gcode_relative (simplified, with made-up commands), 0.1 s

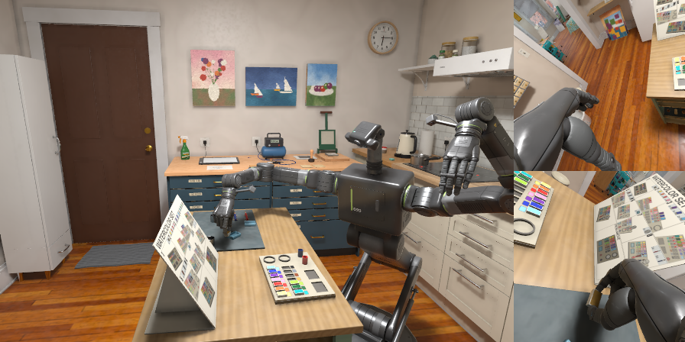R 561 -410 77, 2 3 -100, 90 44 3, 13, tips 15 27 124, 16 67 125, 6 43 65, -10 41 58, -22 41 53. L 414 341 398, 0 0 -100, -100 0 0, 96, tips 15 12 123, 21 -106 124, 4 -106 125, -13 -107 122, -28 -104 102. Base. Camera 1378 493 632, -72 -65 -23, -67 74 0

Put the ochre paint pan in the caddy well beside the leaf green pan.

T1 G91 G1 X1.9 Y22.2 Z0.3 A0.7 B-0.1 C-3.9 S0.0
T1 M100 (little) -0.3 0.8 -1.8
